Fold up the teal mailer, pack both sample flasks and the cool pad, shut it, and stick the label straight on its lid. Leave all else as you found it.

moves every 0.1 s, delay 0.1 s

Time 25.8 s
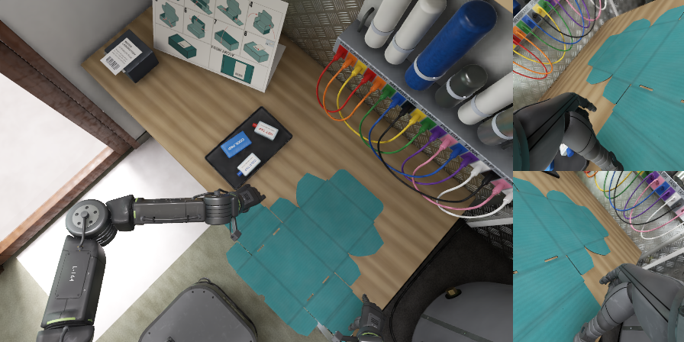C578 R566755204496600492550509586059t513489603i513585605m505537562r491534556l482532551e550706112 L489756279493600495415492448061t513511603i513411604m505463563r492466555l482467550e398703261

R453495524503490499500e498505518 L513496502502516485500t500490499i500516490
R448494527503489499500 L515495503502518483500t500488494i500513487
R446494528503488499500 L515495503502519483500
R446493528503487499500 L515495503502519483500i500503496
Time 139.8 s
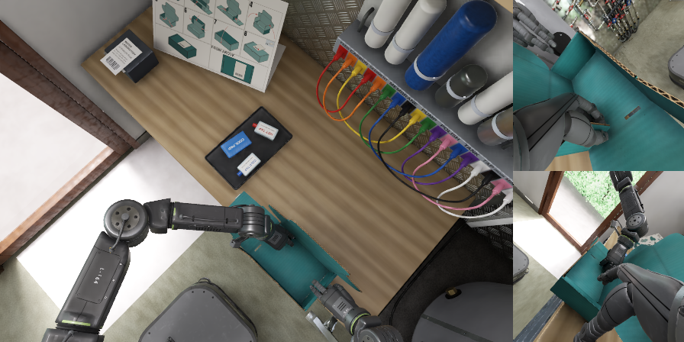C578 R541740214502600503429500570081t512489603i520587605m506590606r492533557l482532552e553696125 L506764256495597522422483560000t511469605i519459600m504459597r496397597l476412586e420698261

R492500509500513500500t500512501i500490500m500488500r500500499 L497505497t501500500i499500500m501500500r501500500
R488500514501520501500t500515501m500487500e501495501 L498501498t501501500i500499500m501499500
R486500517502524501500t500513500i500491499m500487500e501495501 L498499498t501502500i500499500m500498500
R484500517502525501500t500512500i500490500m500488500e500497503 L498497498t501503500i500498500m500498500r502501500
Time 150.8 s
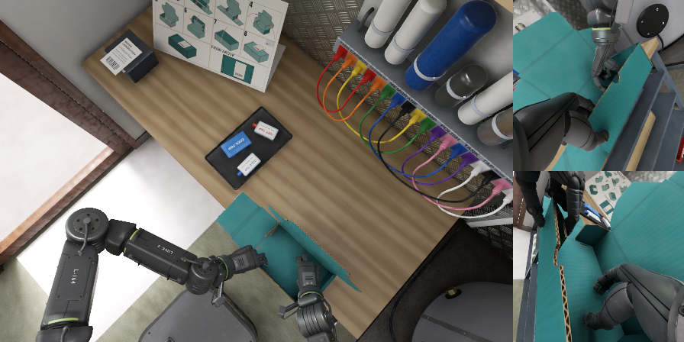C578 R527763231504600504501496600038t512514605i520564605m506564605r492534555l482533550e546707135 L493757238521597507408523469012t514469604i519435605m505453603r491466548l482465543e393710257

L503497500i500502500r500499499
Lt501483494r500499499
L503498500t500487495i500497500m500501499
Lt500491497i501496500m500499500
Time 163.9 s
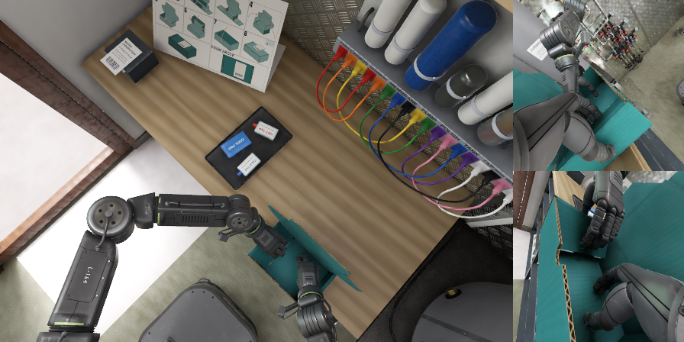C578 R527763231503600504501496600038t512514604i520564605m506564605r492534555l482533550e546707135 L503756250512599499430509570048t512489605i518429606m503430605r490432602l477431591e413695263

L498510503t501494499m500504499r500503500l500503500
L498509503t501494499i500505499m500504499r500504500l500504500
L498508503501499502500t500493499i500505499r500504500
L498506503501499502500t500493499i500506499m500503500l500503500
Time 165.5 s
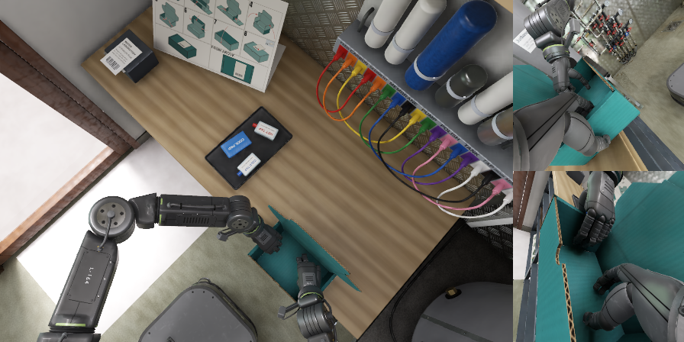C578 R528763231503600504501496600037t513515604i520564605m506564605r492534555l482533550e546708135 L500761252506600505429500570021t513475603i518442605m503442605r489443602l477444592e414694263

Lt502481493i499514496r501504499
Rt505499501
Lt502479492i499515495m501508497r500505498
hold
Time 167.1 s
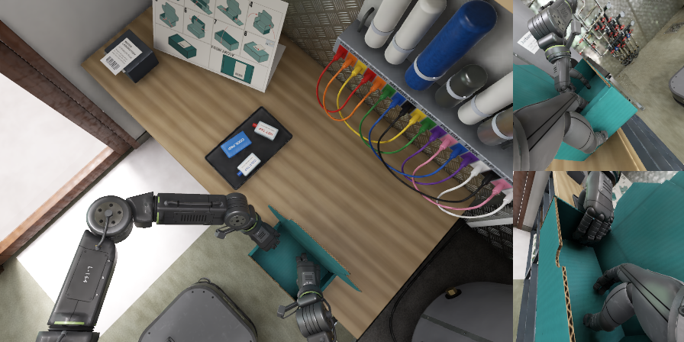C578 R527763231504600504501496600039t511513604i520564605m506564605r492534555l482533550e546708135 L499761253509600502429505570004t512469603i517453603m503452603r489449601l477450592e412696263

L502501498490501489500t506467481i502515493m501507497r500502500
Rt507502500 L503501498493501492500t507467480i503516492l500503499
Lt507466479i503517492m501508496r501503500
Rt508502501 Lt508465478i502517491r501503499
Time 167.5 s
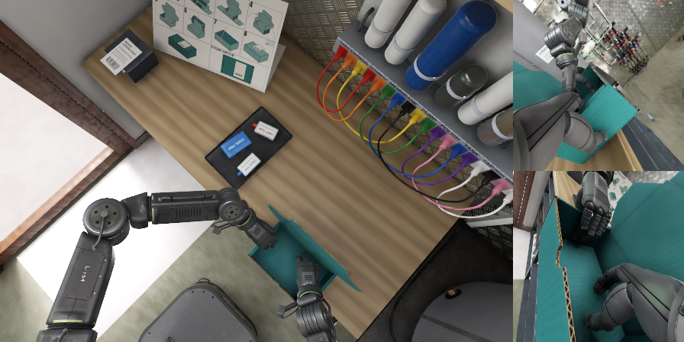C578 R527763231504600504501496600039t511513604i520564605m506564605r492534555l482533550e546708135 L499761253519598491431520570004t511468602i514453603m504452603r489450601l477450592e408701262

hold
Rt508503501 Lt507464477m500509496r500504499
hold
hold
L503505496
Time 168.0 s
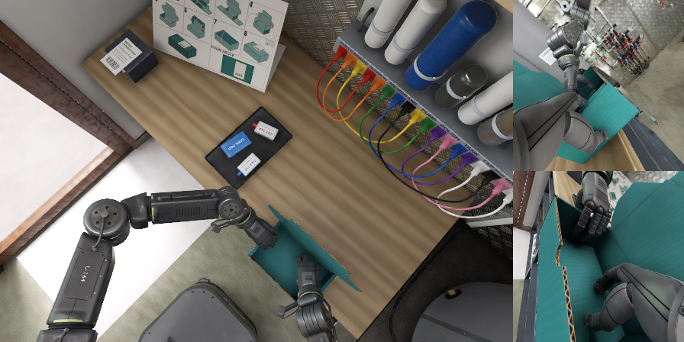C578 R527763231504600504501496600038t512514604i520564605m506564605r492534555l482533550e546708135 L499761253521597490431522570003t513469603i520453604m504452604r490452601l477450592e408702261

Rt508503501 L503509496i496516492r500504498
L503512496
L503515496500500501500
Rt508503501 L503516495501500502500t506463475i495516491
L503517495502500504500e508501499
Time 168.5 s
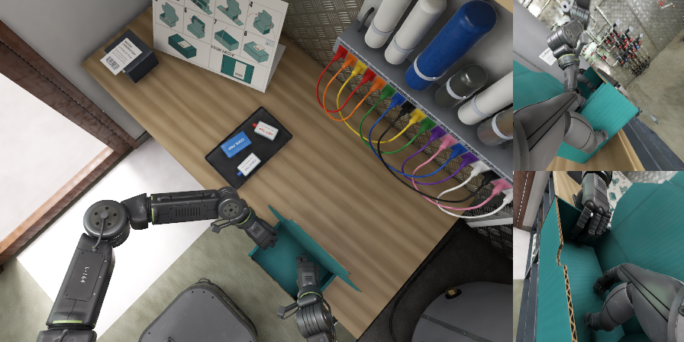C578 R527763231504600504501496600037t512514604i520564605m506564605r492534555l482533550e546708135 L500761253521597491431522570003t513468602i522453604m504452604r490452601l478450592e408702261

Rt509502501 L504517495503500505500e509498500
L504517495503500505500
L504517496502500504500
hold
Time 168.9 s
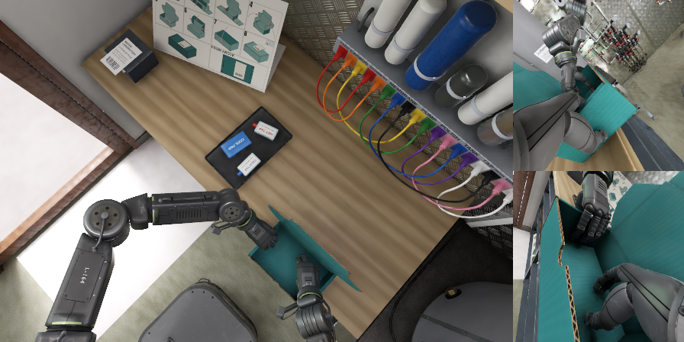C578 R527763231504600505501495600037t511515604i520564605m506564605r492534555l482533550e546708135 L499762253518598495431517570003t512468602i519453603m504452604r489451601l477450592e409700262

L504516496
Rt510501501 L504516496499500502500
hold
Rt510500501 Lt507464476i497517491m500508496r501503499
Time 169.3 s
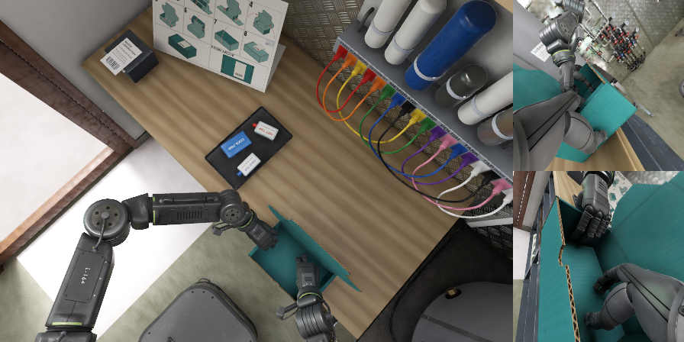C578 R527763231504600505501495600037t511515604i520564605m506564605r492534555l482533550e546708135 L499762253517598496430515570003t512468602i519453603m504452603r489452601l477451592e410699262

hold
Rt510500500
L503515496t505469482i497514493m501506497r500502500l500502500
L503510496t502487495i498505498m500502499r500501500l500501500
Rt510500501 L503504496t500501500i500499500m500499500r500499500l500499500
L503502497i501499500l500498500
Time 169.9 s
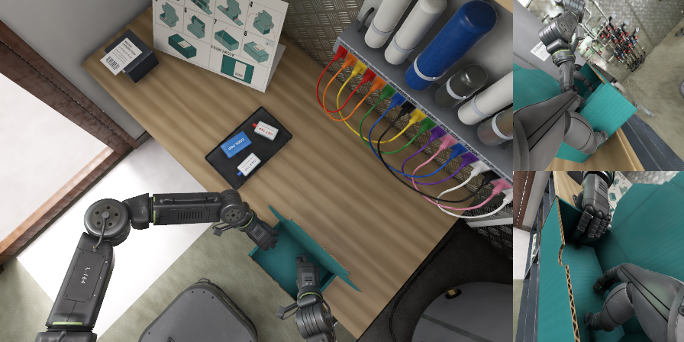C578 R527763231504600505501495600037t511515604i520564605m506564605r492534555l482533550e546708135 L499762253517599496430514570004t512469602i519453603m503452603r490452601l477451592e410699262

Rt510500501 Lt501500500i501498501m500498501r500497500l500497500
L502496498t501499499i501497500m500497500r500497500l500497500
L502493499t501502500i501494501m500494501r500494500l500494500
L502482499502500502500t501505500i499491501m500492501r500492501l500492500
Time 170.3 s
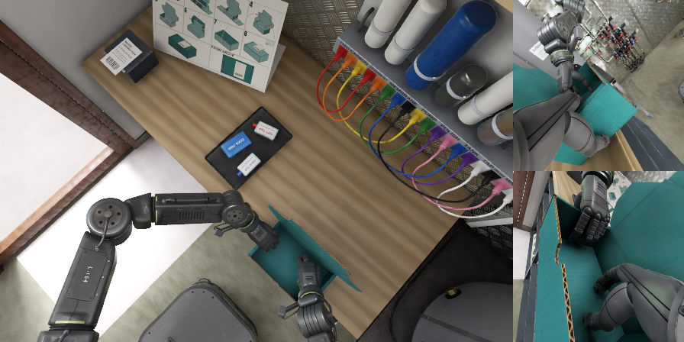C578 R528763231504600504501496600038t513514604i520564605m506564605r492534555l482533550e546707135 L500762252515599496430514570012t512475603i520451603m503450603r490449601l477448592e410699262

Rt508501501 L502469500505499505500t501506501m500493502l500492500
L502457500507499507500t501506501i498495501m500495501r500496501
L502452501507499508500t500502501e503465507
L499457504504500509500r500499500e505469505
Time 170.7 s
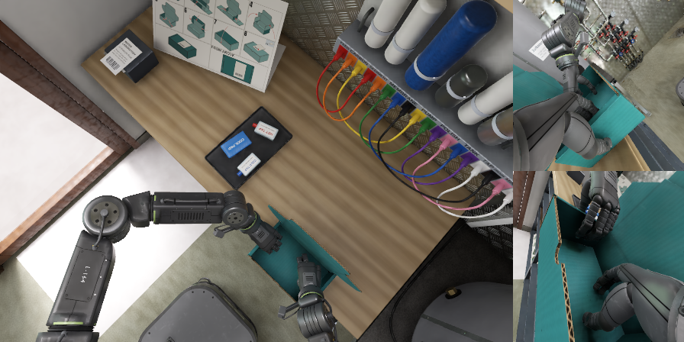C578 R528763231503600504501496600038t513514604i520564605m506564605r492534555l482533550e546707135 L500755252512599499429509570027t513481604i519442605m503442605r490441602l477439592e410694263

Rt507501501 L495469508502500510500i499499500e505476503
L492483510500500508500e502486502
L491494510e498495501
L493500507e498497501
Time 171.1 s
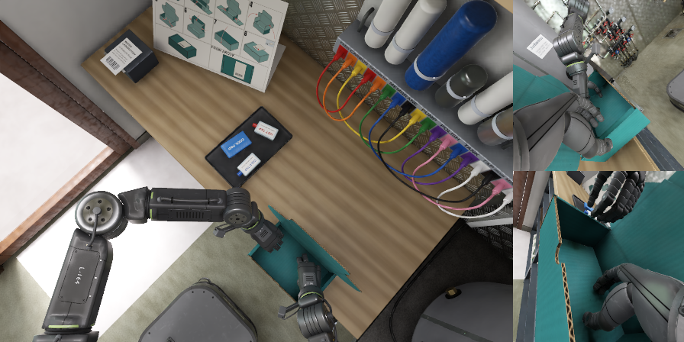C578 R528763231503600504501496600037t513514604i520564605m506564605r492534555l482533550e546707135 L499743254503600503429500570028t513481604i518441605m503441605r490441602l477439592e411686265

L496502505e497501500
hold
Rt507501501
hold
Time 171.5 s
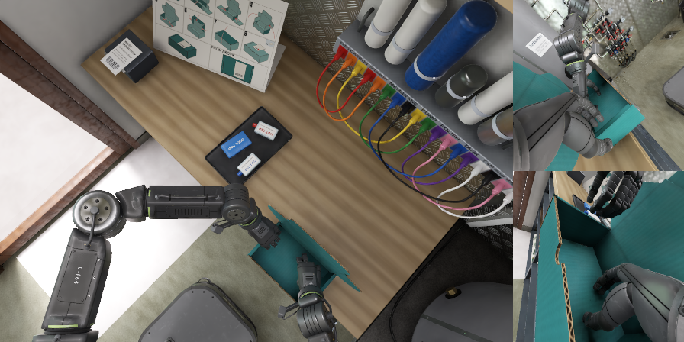C578 R528763231503600504501496600038t513514604i520564605m506564605r492534555l482533550e546707135 L497743256501600503429498570028t513481604i518440605m503441605r490441602l477439592e411686265

hold
Rt506501501 L499502501
L498505501
L498508501
L499510501
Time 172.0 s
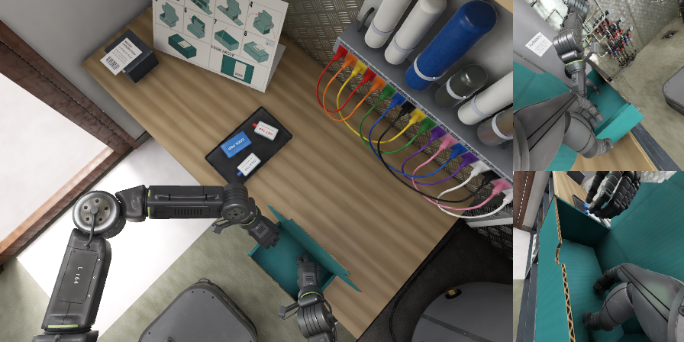C578 R528763231503600504501496600038t513514604i520564605m506564605r492534555l482533550e546707135 L497744256501600503429498570028t513481604i518440605m503441605r490441602l477439592e410686265

L500511501
L500512501
L500513501m500499501
L499516501
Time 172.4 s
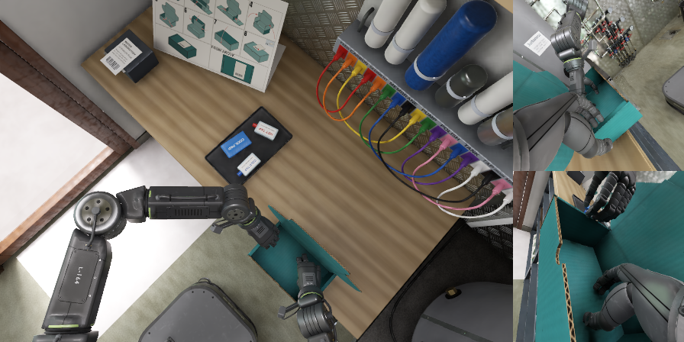C578 R528763231503600504501496600037t513515604i520564605m506564605r492534555l482533550e546707135 L497746256501600503429499570027t513481604i518441605m503442603r490441602l477439592e410687265

L499516502
Li500500501m500496504
L498514503i500500501m500495506
Lm500494506
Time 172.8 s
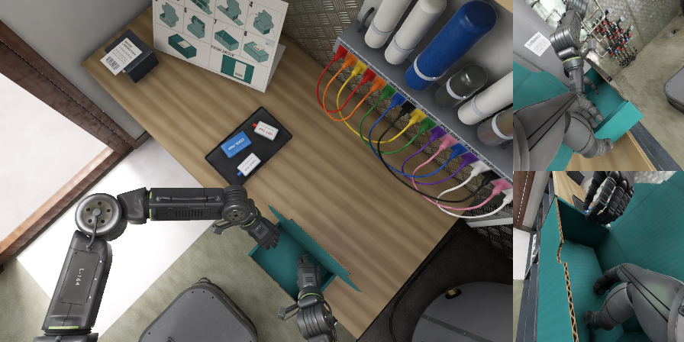C578 R528763231503600505501495600036t513516604i520564605m506564605r492534555l482533550e546707135 L497747255502600503429500570027t513481604i518440605m503444601r490441602l477439592e411688265

Rt505498502 Lm500493507
hold
Lm500492508
Rt506497501
L497512503m500490508
Rt506496500 L497508503m500489507
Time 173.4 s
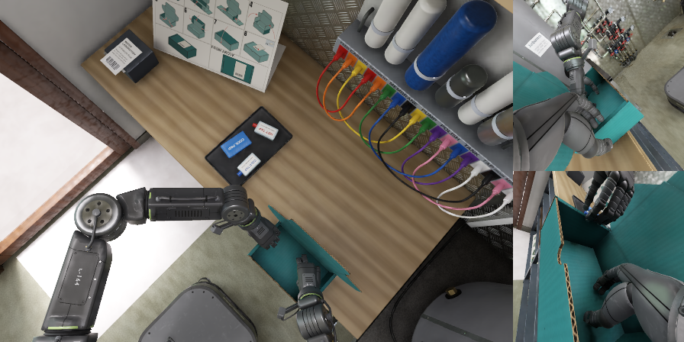C578 R527763231504600505501495600035t512516605i520564605m506564605r492534555l482533550e546707135 L497747255503600503429500570027t513481604i518440606m504444602r490441602l477439592e410689265

L498501503m500489507
Rt505496500 L498495503e500493501
Rt505496501 L499490502m500489505e500491501
L500484501e501487502
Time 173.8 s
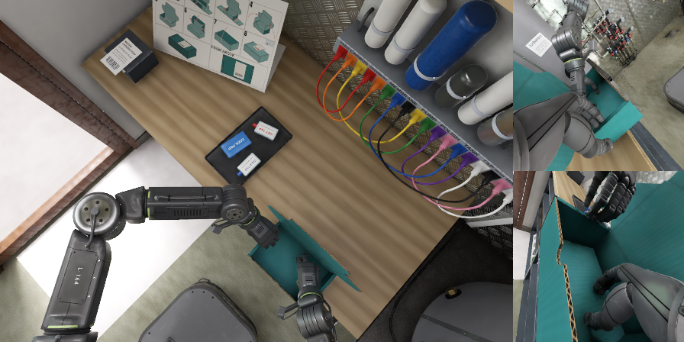C578 R527763231504600505501495600038t512514604i520564605m506564605r492534555l482533550e546708135 L497746256502600503429500570028t513481604i518440606m504441606r490441602l477439592e410688265

L502480500m500499499
L501483499m500506496
Rt506499501 Lm500507496
hold
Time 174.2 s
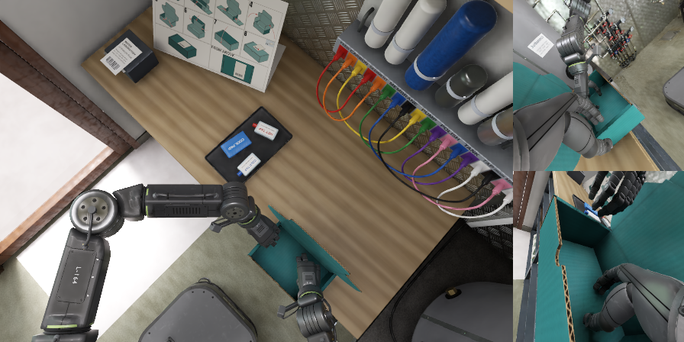C578 R527763231503600504501496600038t512513604i520564605m506564605r492534555l482533550e546708135 L497741256501600503429499570031t513481604i518440606m504436608r490441602l477439592e410684265

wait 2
Rt506499501
Lt500503501i500496501m500499501
Lt500512501i501486501m500491501r500509496l500505499
Lt500521500i502478500m501481501r501522481l503518492
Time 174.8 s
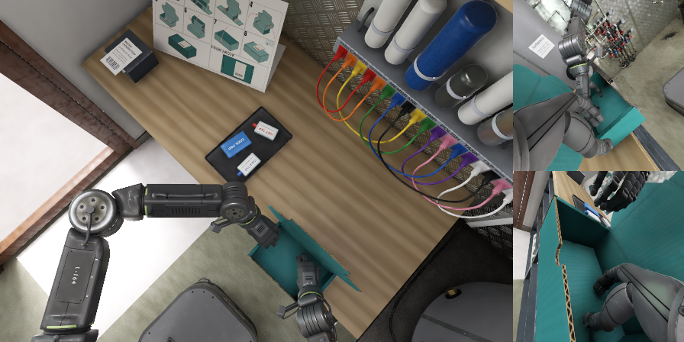C578 R527763231503600504501496600038t512514604i520564605m506564605r492534555l482533550e546708135 L497740256501600503429499570030t513482605i518439606m504440605r490441602l477439592e410684265

Rt506500502 Lt500524498i502479498m502475499r502525464l506529474
Lt500518498i501484497m502480499r501515462l504521466
Lr501504477l501508470
Ll500501486
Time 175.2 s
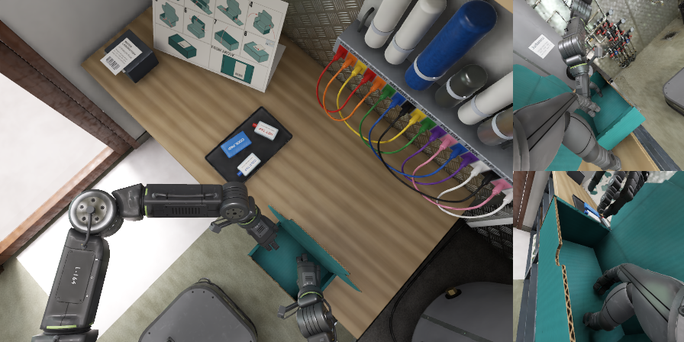C578 R527763231503600504501496600038t512514605i520564605m506564605r492534555l482533550e546708135 L497740256501600503429499570080t512507604i520414605m505415606r491467567l482467567e410684265

Lr500500498
L500500501t500496501i500503501m500502500r500499497l500500497
Rt506499500 L499500505498499499500i500505501m500505499
L498500509497499497500t500495501m500504500
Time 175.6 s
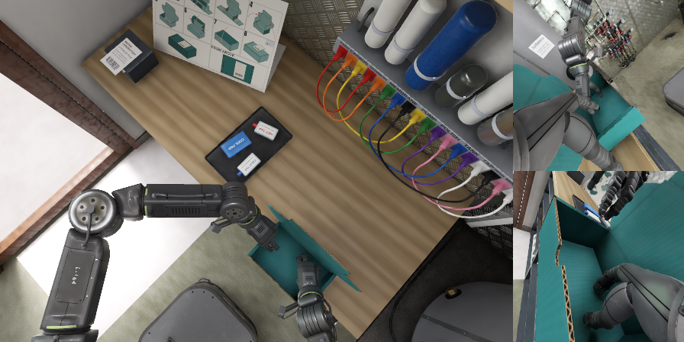C578 R527763231503600504501496600038t512514605i520564605m506564605r492534555l482533550e546708135 L497740256501600503429499570081t512509604i520411604m506411606r492467557l482468552e410684265

L497500512495499496500t500494500i500505500m500505500
L496500514495499495500t500495500i500505500m500505500
L495499515495498495500t500495500i500505500m500505500
L495500514495498495500t500495500i501505500m500505500
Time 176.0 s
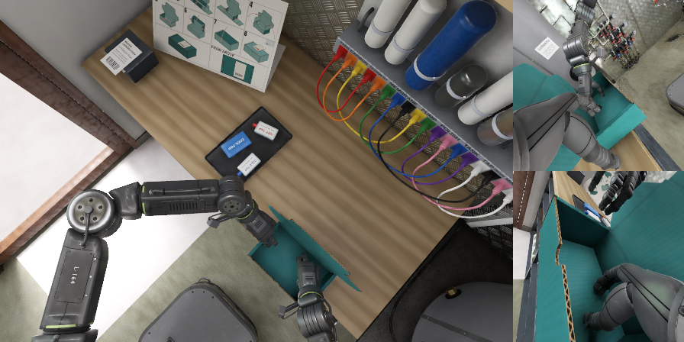C578 R527763231503600504501496600038t512514604i520564605m506564605r492534555l482533550e546708135 L496740259504600499428504569071t513502604i519419605m506418605r492466556l482467550e408685265

L496499514494498495500t500495500i501505500m500505500
L496500514494499495500t500495500i500505500m500505500
L496500515494499495500t500495500i500505500m500505500
Rt506500501 L495500515495499495500t500495500i500505500m500505500
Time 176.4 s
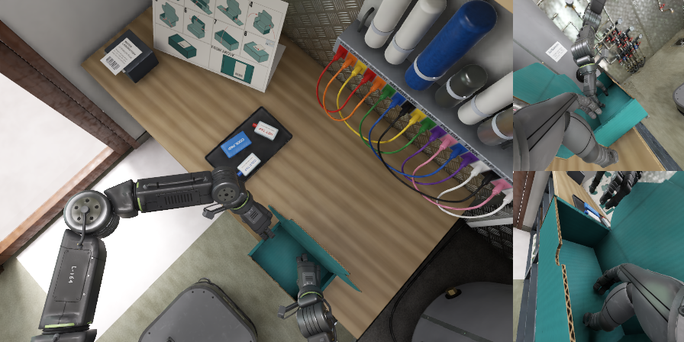C578 R527763231503600504501496600038t512514604i520564605m506564605r492534555l482533550e546708135 L495739263510599493427512568059t513496604i520425605m505424605r492466556l482467550e405687265

L495500515495498495500t500495500i500505500m500505500
L496500514495498495500t500496500i500505500m500505500
L498501514495499496500t500496500i500505500m500505500
L499502515495499496500t500496500i500505500m500505500
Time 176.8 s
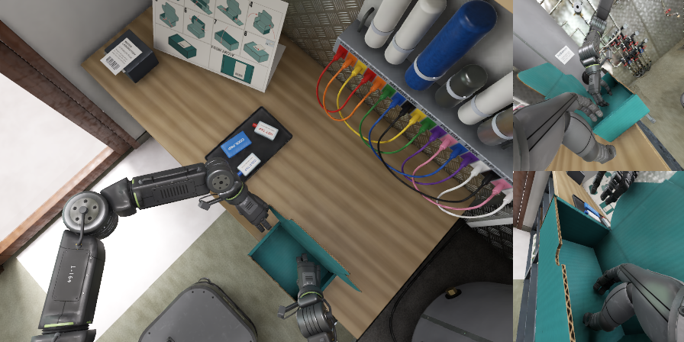C578 R527763231503600504501496600038t512514604i520564605m506564605r492534555l482533550e546708135 L493739267515598488427519566047t513491604i520431605m505430605r492466556l482467550e404690265

L502502516495499496500t500496500i500505500m500505500
L504503517495499496500t500496500i500505500m500505500
L505504518496499496500t500496500i500505500m500505500
L506504518496499496500t500496500i500505500m500505500
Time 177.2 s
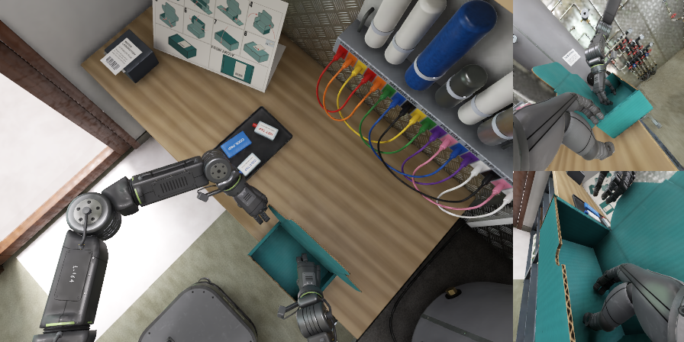C578 R527763231503600504501496600038t512514604i520564605m506564605r492534555l482533550e546708135 L493739272519597482427526564036t513486604i520438605m505437605r492466556l482467550e405692264

Rt506501501 L507504518497499497500t500496500i500505500m500505500
L508504517497499497500t500496500i500505500m500505500
L511504515t500496500i500505500m500505500
L513506514t500496500i500505500m500505500
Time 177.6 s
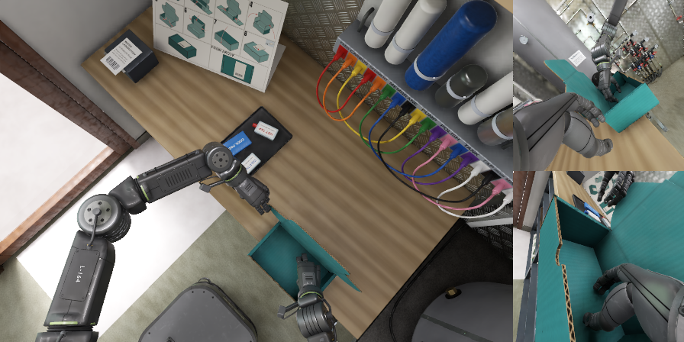C578 R527763231503600504501496600038t512514604i520564605m506564605r492534555l482533550e546708135 L495740277523595479428531562026t513481605i520444605m505443605r492466556l482467550e410694264

L515506514t500495500i500505500m500505500
L516507514t500495500i500505500m500505500
L516507514t500495500i500505500m500506500
L517507511t500495500i500505500m500506500
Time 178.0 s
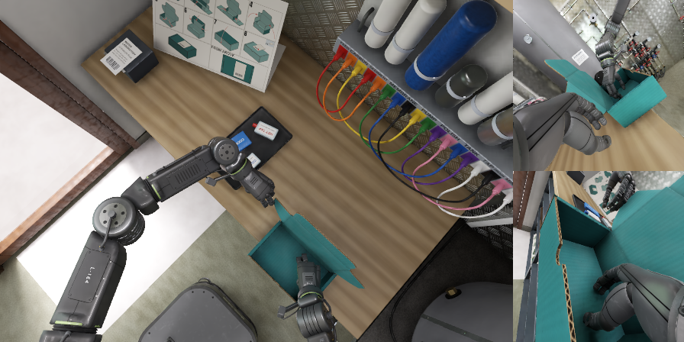C578 R527763231504600504501496600038t512514604i520564605m506564605r492534555l482533550e546708135 L499742281525594478428533561014t513476605i520450605m506448606r492466556l482467550e418696262

L519505502t500495500i500506500m499506500e529497492
L522503491t500495500i500505500m499506500
L519502482t500495500
L514501479t500495500
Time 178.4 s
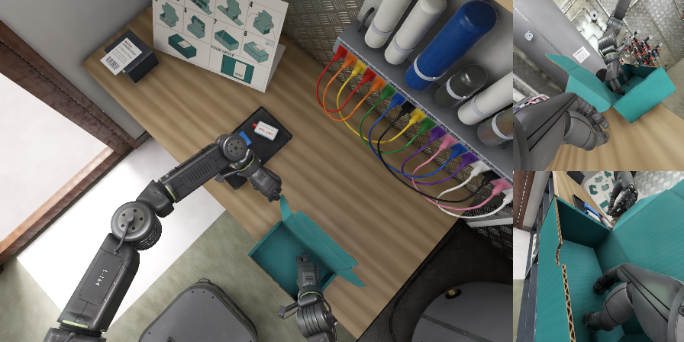C578 R527763231503600504501496600038t512514604i520564605m506564605r492534555l482533550e546707135 L505743283525594478428533561001t513470605i520456606m505457605r492466556l482467550e428695260

L504501479t500495500
L496501479t500494498i499503499m500502499
L489502479t501484493i497508496m500507495r500500498l501499498
L486500479500500500500t502483492i497509496m499508495r500500497
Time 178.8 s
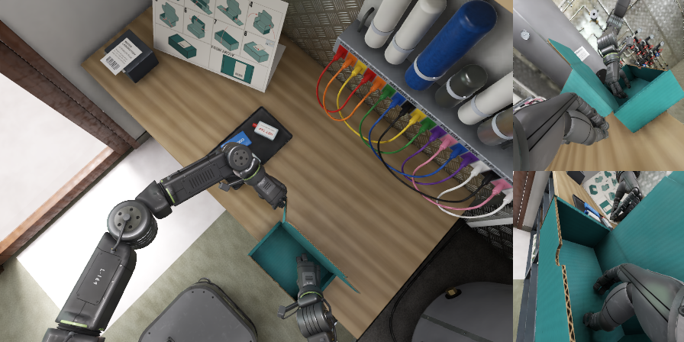C578 R527763231503600504501496600038t512514604i520564605m506564605r492534555l482533550e546707135 L507744277525594478428533561000t513466605i520458606m505458606r492466555l482467550e424696261

L485499478500497500500t502485494m499507496l501499498
L486499477501493499500t500495498i499504499m500502499r500500498l501500498
Rt506501501 L489498475501489498500t500499499i500502499m501500500r500500498l500500498e458495505
L494497474501486496500t500499499i500502499m499500500r500500498l500500498
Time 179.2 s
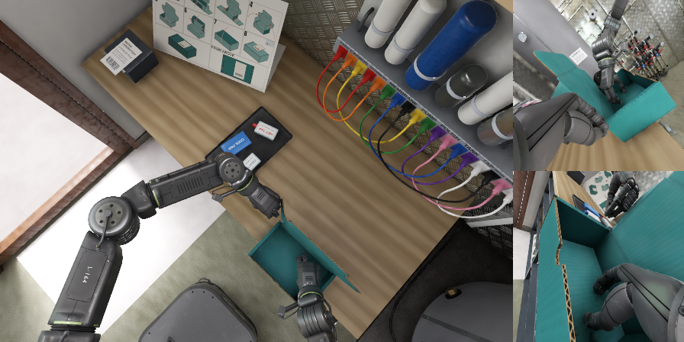C578 R527763231503600504501496600038t512514604i520564605m506564605r492534555l482533550e546707135 L503743270525595479426533559000t513463604i520458605m505460604r492466552l483466547e413696263

L499496473500484493500r500499498
L504495475498482490500
L508495478497482487500r499499500
Rt506501501 L512495481497483487500
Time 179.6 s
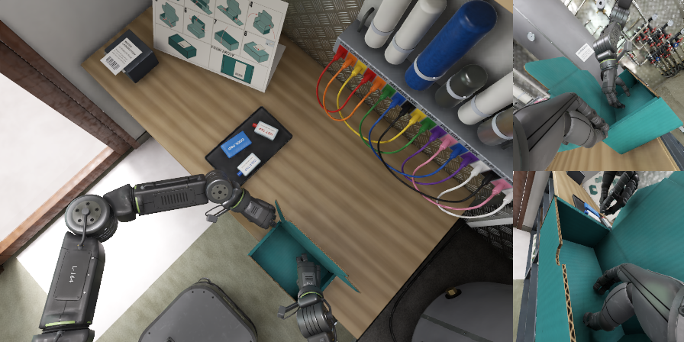C578 R527763231503600504501496600038t512514604i520564605m506564605r492534555l482533550e546707135 L502742263534593485420536547000t513466604i520460605m505459605r492466550l482466546e401695263

L514495484497485487500
L514496486498487489500i500499500
L510498491498491492500t500497499
L506499495
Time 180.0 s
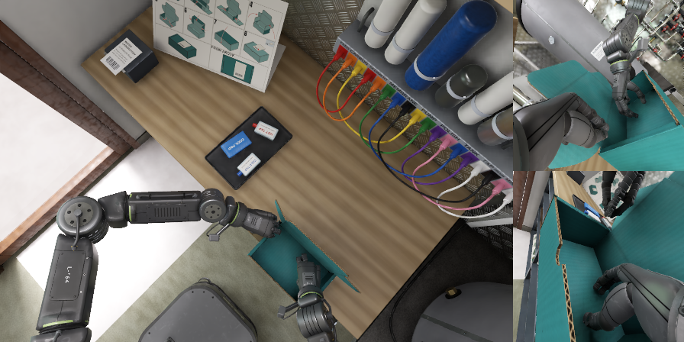C578 R527763231503600504501496600038t512514604i520564605m506564605r492534555l482533550e546707135 L506740257548587490419548532000t513466604i520460605m504459605r491466550l482466546e396697263

hold
L502500500500499499500i501499500
hold
hold
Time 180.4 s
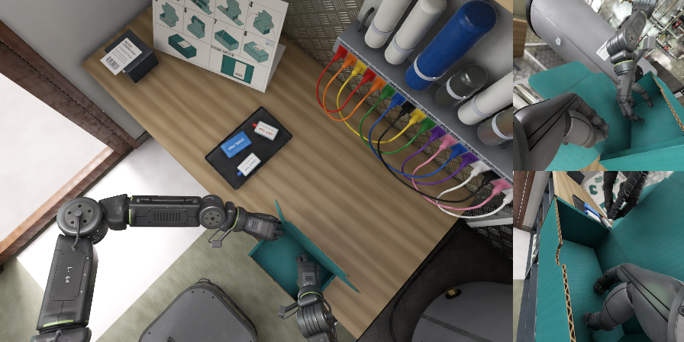C578 R527763231503600504501496600038t512514604i520564605m506564605r492534555l482533550e546707135 L508740256552585491419552528000t512466604i520460605m504459605r491466550l482466546e396698262

L500501500
Rt503503501i500497500m500497500 L499501501500501501500l500500501
Rt501508500i500495500m500495500 L494501506501506505500t500503500i502493502m501495501r500500502
Rt501510500i500495500m500495500 L489501511501511509500t500514500i502483502m501484501r500500504l500500501
Rt501509500i500495500m500495500 L486499515502513511500t500520500i501477501m501482500l500500501e506489504
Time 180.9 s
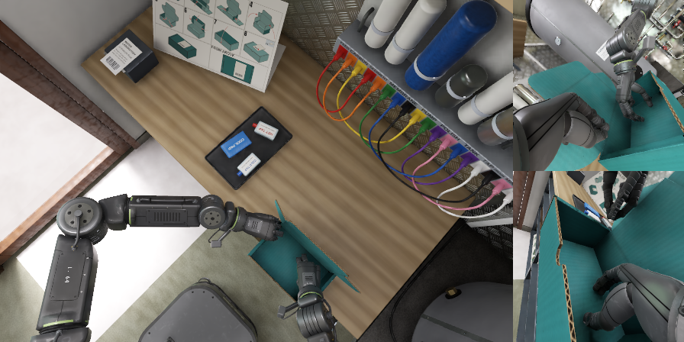C578 R527763231503600504501496600035t512515604i520562605m506562605r492534555l482533550e546707135 L507740256551586491419551529000t512466604i520459605m505459605r491466551l482466546e396698262

Rt502504500i500495500m500495500 L487498515502513511500t500517500i500484499m500482500r500501503l500500501
Rt502505500i500496500m500496500 L488497515502513510500i499488499r500500502l500500501
L488496514502513510500r500500501l500500501
L482494515501512509500i499497500l500500501
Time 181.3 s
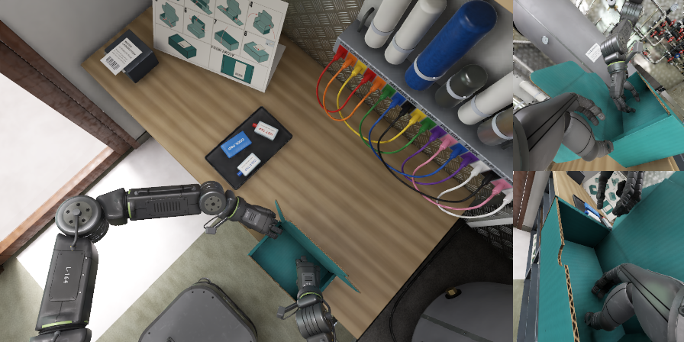C578 R527763231503600504501496600028t511515604i520556605m505556605r492534555l482533550e546708135 L502740260540591487419542541036t512486604i521438606m505437605r491466555l482466548e397695263

L474491514501511508500t500500501l500500501
L465489509501508505500
L461488500501504504500l501500501
Rt502502500i500499500 L465491487501495505500t500499500
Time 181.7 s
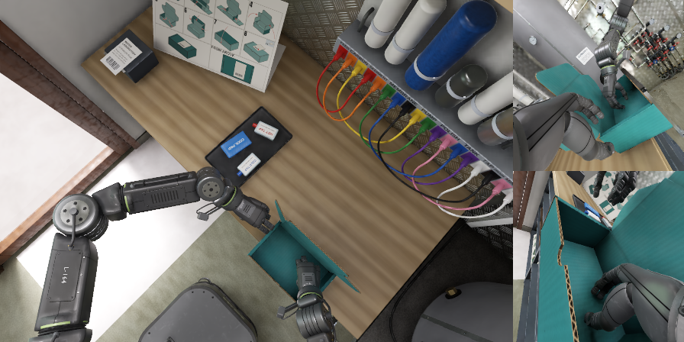C578 R527763231503600504501496600027t511515604i520555605m505555605r492534555l482533550e546708135 L495737264530594484421534551039t512487605i520435606m505436605r491466555l481467549e396692264

R502510499t502513498i499494498m500494498r500500499l500500499 L472495475502487508500e462478496
R501492499t504529491i498486495m499487494r500500497l500500498 L480499466503480510500
R501469499t507543481i497480491m499481490l500500498 L487500462503477511500l500501501
R500446500t507540479i498484492m499485491r500500498l500500498 L498501460503476511500
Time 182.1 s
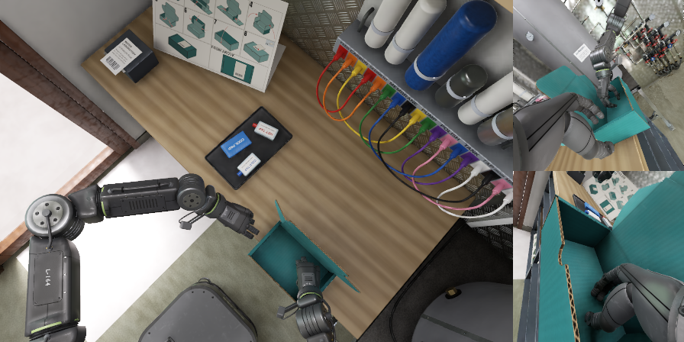C578 R527764230503600504501496600014t512522603i519548603m505548603r492534554l482533549e546708135 L485736259524596489415527544038t512486605i520435606m505436605r491466555l482467549e385686263

R499430497502498500500t499486507i502511504m501513506r500500502l500500502 L508500458503476510500
R505433490503494501500t499482508i504510504r500500502l500500501e515465488 L523501457504476510500
R515444485504488502500t499482506l500500501e515467479 L538503460504476510500
R526464480506483503500i502503501r500500501l500500501 L553507469504477509500
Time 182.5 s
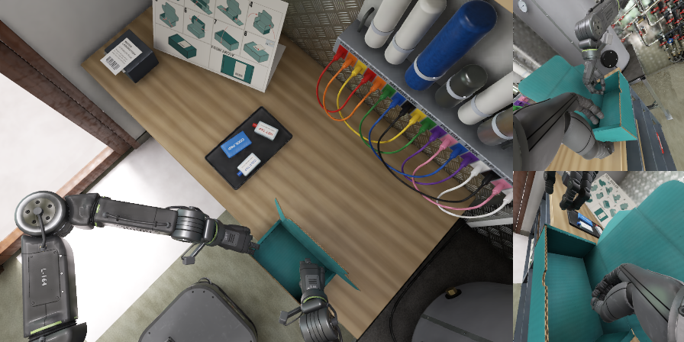C578 R527746231503600506500494600007t513532603i518552605m504550604r492534554l482533549e550700133 L485736248514599498404514522038t512486605i520435606m505436605r491466555l482467550e385681264

R533482477507479504500 L563511479503479507500
R536494475508477505500t500500501i501500499 L565520493502485505500
R538499474509477505500 L560532505
R538501474510477505500 L543548509501495501500
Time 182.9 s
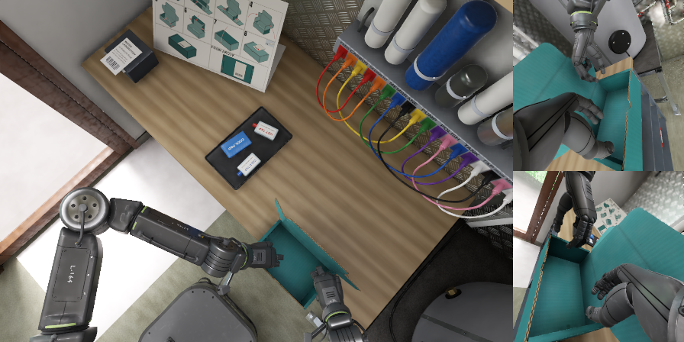C578 R536738224498599512480488597019t513523604i520555606m505555605r492534555l482533550e553694123 L502740240504600503400504501038t512486605i520435606m505436605r491466555l482467550e408683266

R538502474510477505500 L525560508
R537502475510476504500 L510560505
R537503475509476504500 L502553503e509527492
R537503475510475504500 L499541502
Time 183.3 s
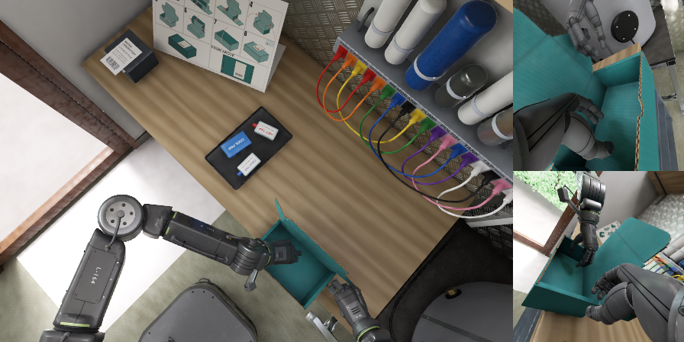C578 R549739216487597521456476586018t513524605i520555605m505555605r492534555l482533550e553698115 L514757242503600504400503497038t512486605i520435606m505436605r491466555l482467550e420694262

R535503476509476505500 L498530501
R525502482507482504500 L498518500
hold
hold
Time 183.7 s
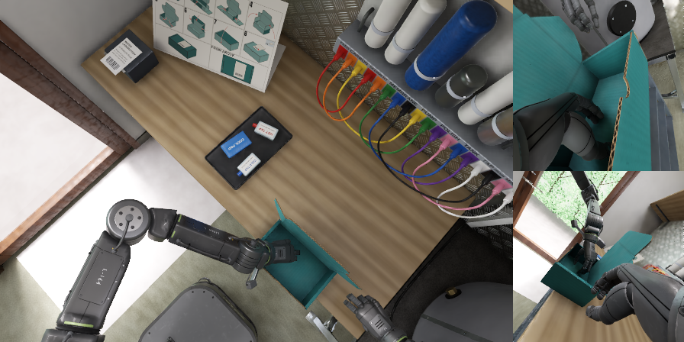C578 R558739209478594525440467573018t513524605i520555605m505555605r492534555l482533550e552701117 L514763242503600504400503497038t511486604i520435606m505436605r491466555l482468550e421696261

L498513502500500499500t503500501
hold
R500500501 Li499501499
Lt504500501
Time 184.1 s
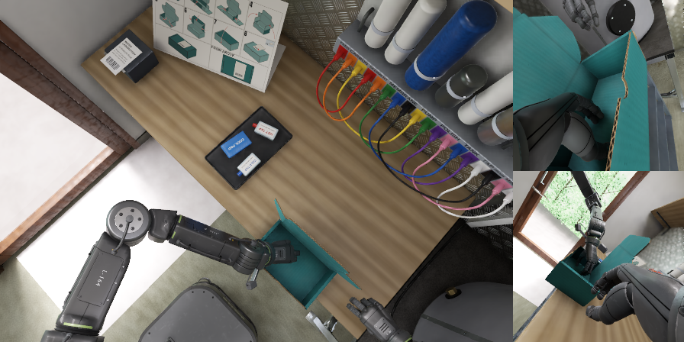C578 R560739208477594525437466570018t513524605i520555605m505555605r492534555l482533550e552701119 L514764242502600504400502497038t511486604i519436605m505436605r491466555l482468550e422696261

hold
hold
Lt505500502
R500499500
hold
hold
Lt505501501
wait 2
R510504515t500507499i500496500m501495500 Lt506501501
R520509529500499500500 Lt506501500
